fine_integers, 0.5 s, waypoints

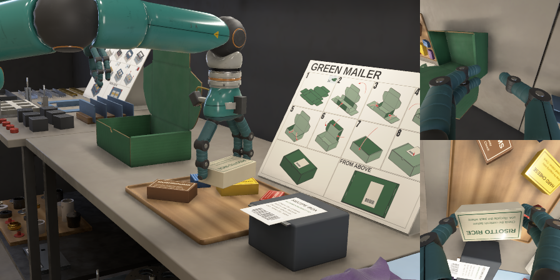R 473 -490 99, 0 0 -100, 95 32 0, 95, tips 0 -57 146, 12 56 147, -12 56 147. L 519 256 173, 5 -50 -86, 6 87 -50, 30, tips 0 24 146, 12 -23 147, -12 -23 147. Base. Camera -77 -1351 385, 50 83 -23, 86 -52 1
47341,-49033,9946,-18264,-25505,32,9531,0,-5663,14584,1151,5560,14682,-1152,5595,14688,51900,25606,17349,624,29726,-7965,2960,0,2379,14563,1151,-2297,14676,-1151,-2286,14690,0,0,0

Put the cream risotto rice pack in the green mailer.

48519,-31293,11424,-19686,-24453,117,8090,0,-4570,14635,1151,4706,14736,-1151,4752,14735,51879,25614,17364,626,29721,-7966,3009,0,2410,14571,1151,-2322,14706,-1151,-2312,14739,-2,-2,-1
